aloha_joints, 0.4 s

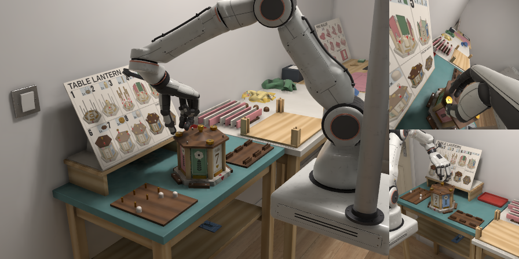R joints -20 27 91 -66 100 96, 608 49 182, -1 -4 -100, -11 -99 4, 30, tips 21 41 176, 34 92 178, 9 92 178, -14 57 94, -31 56 85. Torso joints 530. Base. Camera -338 1160 720, 58 -73 -35, -79 -61 -3
[-0.343, 0.474, 1.587, -1.150, 1.750, 1.670, 0.22, 0.021, 0.041, 0.176, 0.034, 0.092, 0.178, 0.009, 0.092, 0.178, -0.014, 0.057, 0.094, -0.031, 0.056, 0.085, 0.530, 0.000, 0.000, 0.000]

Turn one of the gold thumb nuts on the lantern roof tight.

[-0.347, 0.474, 1.595, -1.154, 1.743, 1.680, 0.22, 0.021, 0.041, 0.177, 0.034, 0.093, 0.178, 0.009, 0.092, 0.178, -0.014, 0.057, 0.094, -0.030, 0.056, 0.085, 0.530, 0.000, 0.000, 0.000]
